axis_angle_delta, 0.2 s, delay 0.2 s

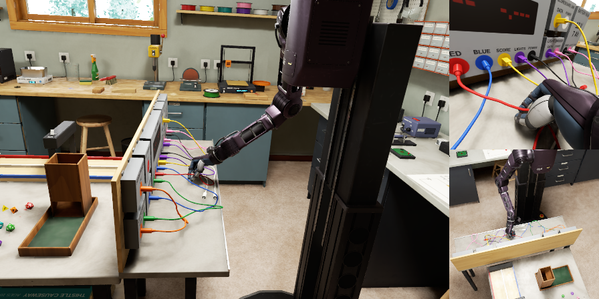R 372 -276 25, 46 32 -83, 58 -82 0, 0, tips 13 29 104, 14 46 105, 5 36 62, -8 34 56, -18 33 50. Base. Camera 357 869 611, -9 -92 -38, -100 7 6

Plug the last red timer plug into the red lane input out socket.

position: -0.1 0.0 0.4; thumb: 0.0 0.7 0.0; index: 0.1 -0.7 -0.1; middle: 0.0 0.0 0.0; ring: 0.0 0.0 0.0; little: 0.0 0.0 0.0
